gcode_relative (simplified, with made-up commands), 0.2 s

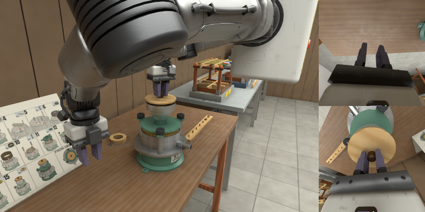R 336 140 286, 1 2 -100, 47 88 2, 21. L 343 481 189, 0 0 -100, -23 -97 0, 26. Base. Camera -71 789 505, 50 -79 -34, -84 -54 1

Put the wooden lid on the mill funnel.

T1 G91 G1 X-0.2 Y0.0 Z-4.2 A0.0 B0.0 C0.0 S0.0
